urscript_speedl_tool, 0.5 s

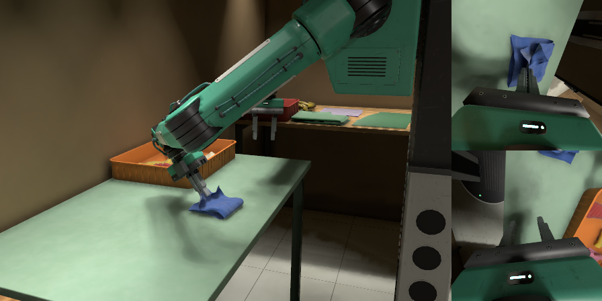R 119 316 1370, -4 100 -8, -100 -4 3, 46. L -65 445 1198, 52 81 -26, 73 -58 -36, 2. Base. Camera 489, 0 26 97, 100 1 0

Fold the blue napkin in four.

speedl(in_tool([0.000, 0.000, 0.000, 0.00, 0.00, 0.00]), a=5) # right
rq_move(149) # right
speedl(in_tool([0.001, -0.032, 0.009, -0.23, -0.01, 0.01]), a=5) # left
rq_move(247) # left
set_base([0.000, 0.000, 0.000])
